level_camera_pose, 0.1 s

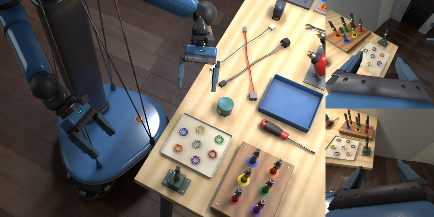R -164 990 461, 68 53 -51, -34 -38 -86, 94. L 113 989 652, -10 53 -84, -99 -4 10, 94. Base. Camera 1179, 1 87 50, 100 -1 0
R459748365568553449466462414094 L528747413490553416401496510094 B500500500

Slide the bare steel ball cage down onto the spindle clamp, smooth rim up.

R459748366568553449466462414094 L528748413491556418400496508091
